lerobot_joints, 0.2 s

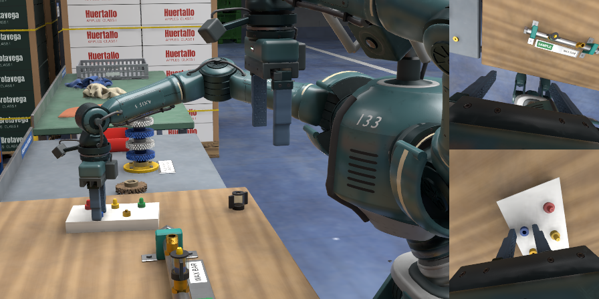R joints 106 44 -121 67 -72 77 -149, 563 -359 40, -1 -1 -100, -21 -98 1, 34. L joints 153 42 -109 109 -40 100 -117, 311 167 329, 0 0 -100, 0 -100 0, 110. Torso joints 342. Base. Camera 520 991 512, -17 -95 -25, -98 18 -1
{"right_j1.pos": 105.6, "right_j2.pos": 43.7, "right_j3.pos": -120.6, "right_j4.pos": 67.3, "right_j5.pos": -72.2, "right_j6.pos": 77.2, "right_j7.pos": -149.1, "right_grip.pos": 31, "left_j1.pos": 152.6, "left_j2.pos": 42.1, "left_j3.pos": -109.4, "left_j4.pos": 109.0, "left_j5.pos": -39.9, "left_j6.pos": 99.9, "left_j7.pos": -116.6, "left_grip.pos": 100, "t1.pos": 342.4, "forward.pos": 0.0, "left.pos": 0.0, "turn_left.pos": 0.0}

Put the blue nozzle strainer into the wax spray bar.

{"right_j1.pos": 105.7, "right_j2.pos": 43.7, "right_j3.pos": -120.6, "right_j4.pos": 67.3, "right_j5.pos": -72.2, "right_j6.pos": 77.3, "right_j7.pos": -149.1, "right_grip.pos": 12, "left_j1.pos": 152.6, "left_j2.pos": 42.1, "left_j3.pos": -109.4, "left_j4.pos": 109.0, "left_j5.pos": -39.9, "left_j6.pos": 99.9, "left_j7.pos": -116.6, "left_grip.pos": 100, "t1.pos": 342.4, "forward.pos": -0.1, "left.pos": -0.1, "turn_left.pos": 0.0}
